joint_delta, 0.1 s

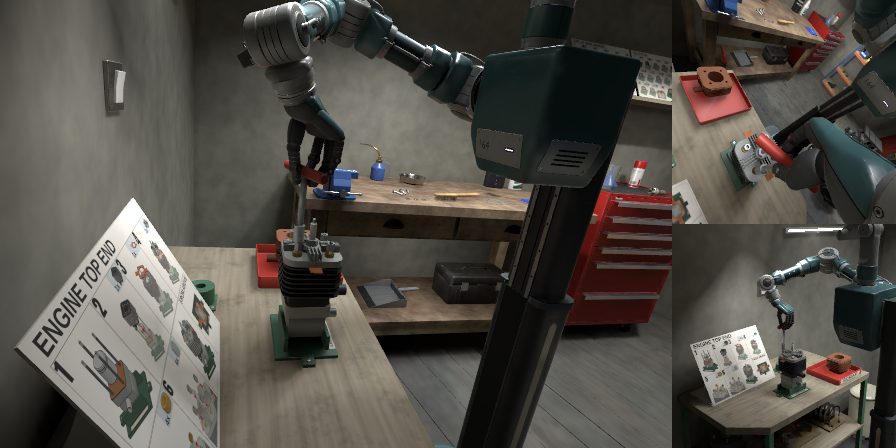R joints 111 9 -116 83 -49 99 35, 464 9 1137, 10 2 -100, -86 -50 -9, 3, tips 16 36 125, 21 52 125, 4 55 125, -13 48 121, -27 52 109. Torso joints 818. Base. Camera 574 645 1265, -26 -92 -30, -97 23 12

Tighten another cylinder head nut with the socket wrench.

R499500500501499499501497t495511496i500496499m501498500r500499500l500498499 B500500500
